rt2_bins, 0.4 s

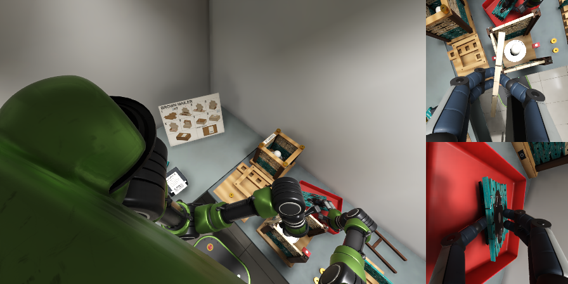R 643 -212 54, 52 50 -69, 63 33 71, 22, tips 0 -21 145, 12 18 146, -12 18 146. L 363 -61 331, 35 1 -94, -48 -86 -19, 2, tips 0 9 144, 12 -9 146, -12 -9 146. Base. Camera 89 46 993, 43 38 -82, 66 -76 0

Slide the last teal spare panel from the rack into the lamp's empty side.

0 128 129 145 128 128 128 208 128 128 128 128 128 128 128 128 128 128 128 128 128 128 128 255 128 128 128 128 128 128 128 128 128 128 128 128
